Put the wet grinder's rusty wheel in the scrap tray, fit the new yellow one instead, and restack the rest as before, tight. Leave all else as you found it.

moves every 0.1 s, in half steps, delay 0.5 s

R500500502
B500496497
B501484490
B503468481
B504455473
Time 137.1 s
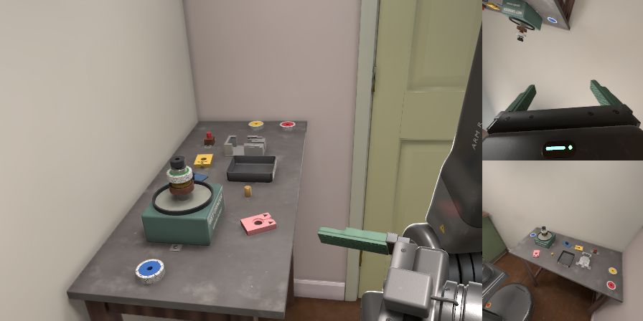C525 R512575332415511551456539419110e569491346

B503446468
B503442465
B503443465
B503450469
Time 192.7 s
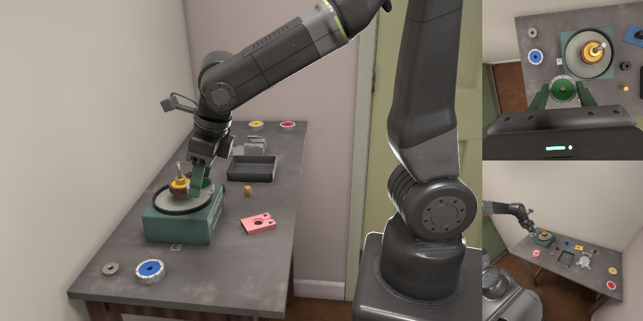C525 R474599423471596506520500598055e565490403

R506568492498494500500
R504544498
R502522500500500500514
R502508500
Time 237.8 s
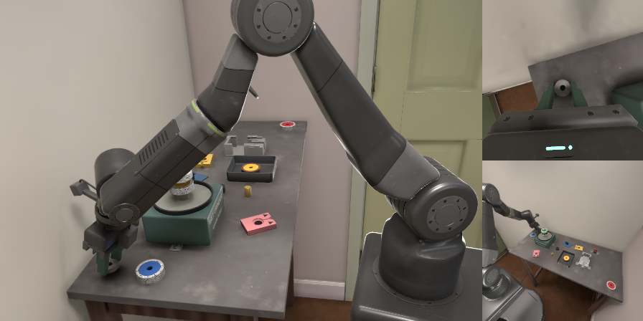C525 R424630410469594513538500592033e510514395

R559420559500498498500
R563426565
R566434569500498500500
R568442571
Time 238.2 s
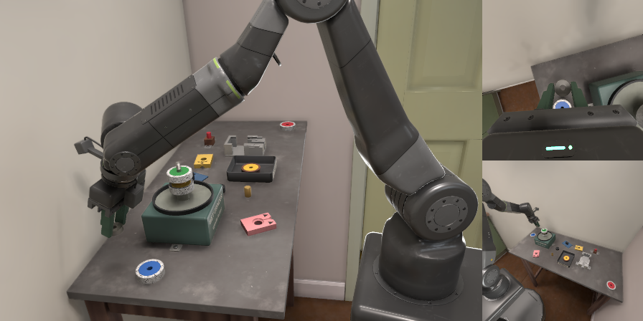C525 R430610416467594513537500593033e523505399

R570456573
R568472569500498500500
R555494555
R534516532
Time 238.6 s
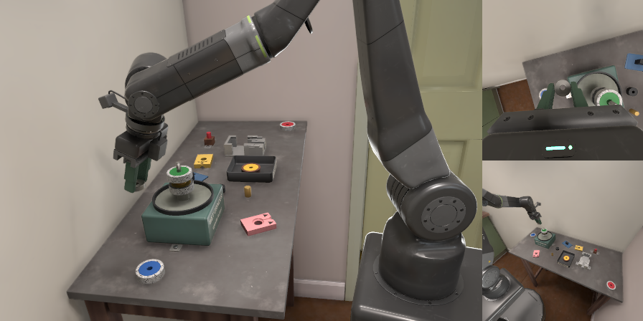C525 R442593429468594512535500593033e539497404

R515522513
hold
R502502500
hold
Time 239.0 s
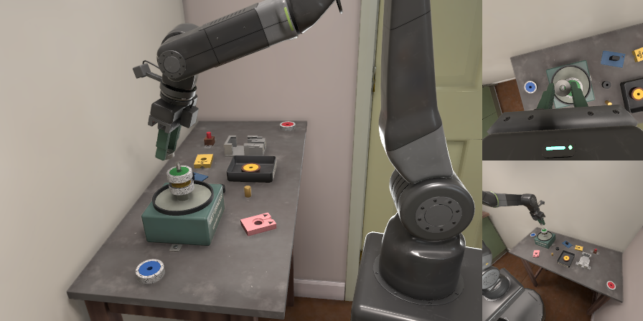C525 R456585444467594511534501594033e553493407

hold
hold
hold
R500498498
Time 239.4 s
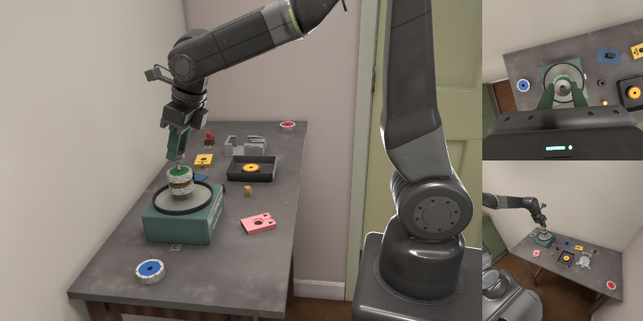C525 R459589447467594512534500594033e555492408

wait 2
R502500500
hold
R502500500
R502508500
R504518500
R502522500
R502522500
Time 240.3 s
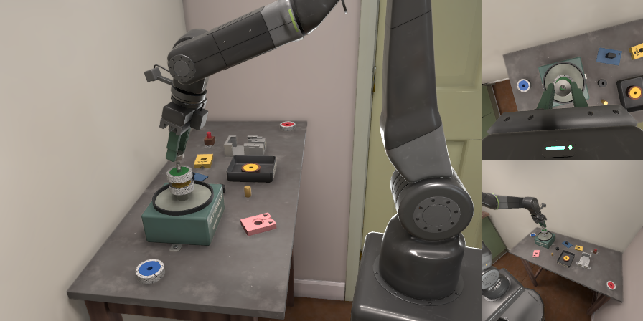C525 R459589447467594511534500594033e554492408

R502526500
R502526500500500500514
R502516500
hold
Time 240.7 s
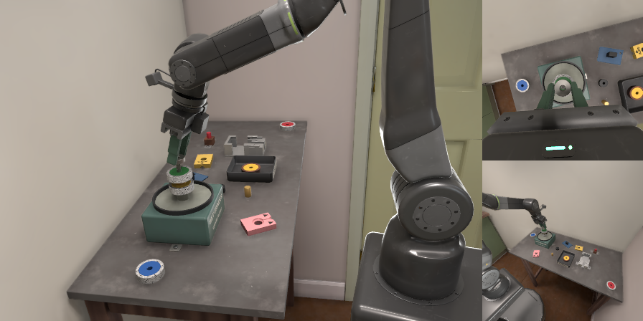C525 R459592447467594511534500594033e554493408

hold
hold
hold
hold
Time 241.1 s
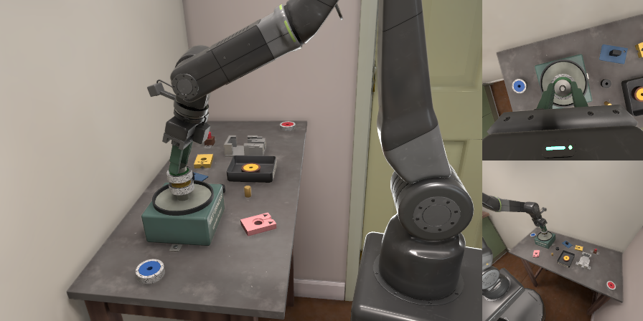C525 R459597447468594511534500594033e551493409

hold
R502482502500506498500
R506466508498512496500
R515462527494520494500
R526472547492530492500
R531488561492536492500
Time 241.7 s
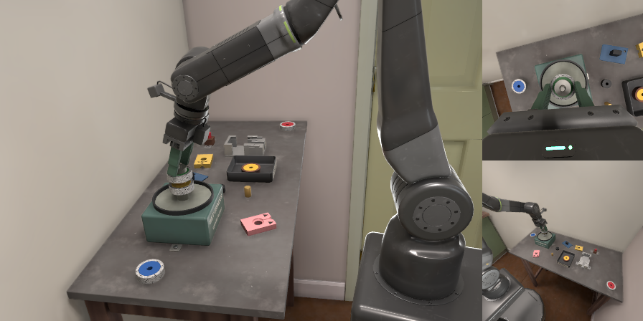C525 R459597447467594511534500594047e551493409

R531504565492536492506
R531518565490536491500
R531526561490536491500
R531536557492536490500
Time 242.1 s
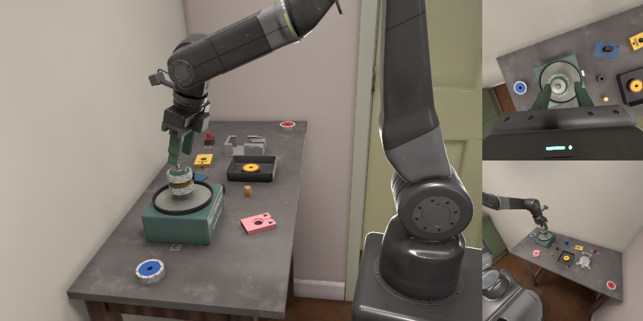C525 R461591451472595512544502590047e552493409

R529540553492536492500
R526548547490536491500
R524554543490536491500
R522560535492534490500
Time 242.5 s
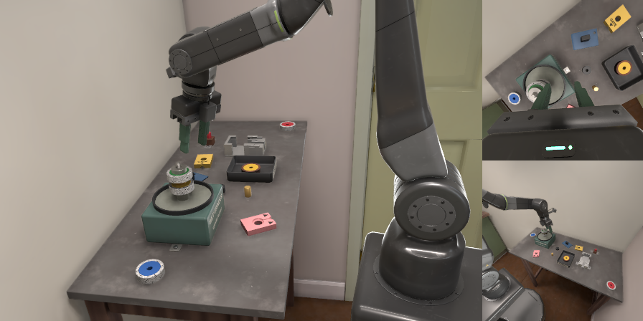C525 R468593464481598511567504574047e550494414

R519562527492534492500
R515566519492536492500
R511566513492534492500
R506558508494524494500
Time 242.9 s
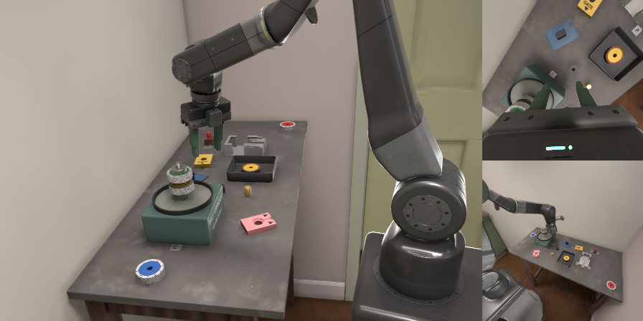C525 R473602475490599507584504554053e543497420

R504546502498512496500
R504524498
R502506498500500500500
hold
